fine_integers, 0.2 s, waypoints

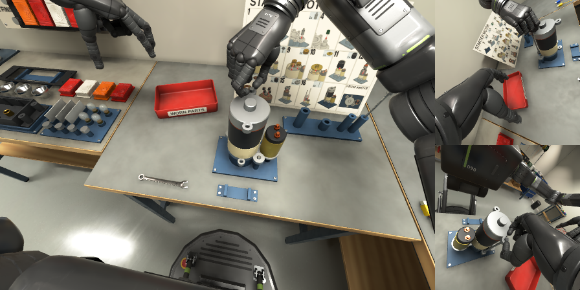R 437 8 1018, -10 8 -99, -79 60 12, 8, tips 17 31 106, 18 63 108, 6 44 73, -10 40 65, -21 39 59. L 458 278 1064, 0 -1 -100, -57 82 -1, 94, tips 15 8 124, 24 -101 125, 6 -102 125, -10 -41 66, -21 -39 59. Base. Camera 141 17 1265, 53 11 -84, 17 -98 -2
43714,817,101794,13759,-27588,-1716,754,1718,3092,10646,1825,6314,10820,585,4378,7345,-995,3990,6470,-2136,3890,5904,45770,27816,106416,-9374,29970,-136,9433,1490,780,12422,2402,-10143,12537,612,-10163,12513,-961,-4075,6608,-2093,-3948,5942,0,0,0

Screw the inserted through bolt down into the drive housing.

43783,781,101772,13989,-27430,-1727,497,1720,3398,10645,1775,5965,10821,590,4383,7387,-997,3986,6557,-2070,3896,5978,45837,27743,106426,-9370,29967,-118,9437,1495,766,12426,2391,-10089,12527,608,-10183,12511,-964,-4079,6624,-2130,-3874,5852,-50,1,1
